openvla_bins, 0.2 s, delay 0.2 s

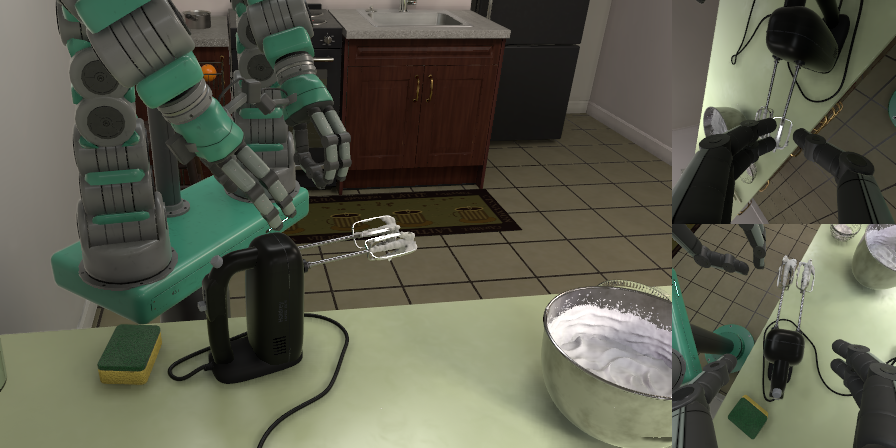R -105 -34 798, 39 65 65, 62 34 -71, 104, tips 0 -61 146, 12 60 147, -12 60 147. L -13 -72 928, 29 96 -4, -55 20 81, 17, tips 0 18 145, 12 -16 146, -12 -16 146. Camera 612, 3 -88 -47

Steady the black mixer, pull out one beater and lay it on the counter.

128 132 131 132 141 134 211 128 128 128 128 128 128 128 128 128 128 134 128 126 141 129 43 128 128 128 128 128 128 128 128 128
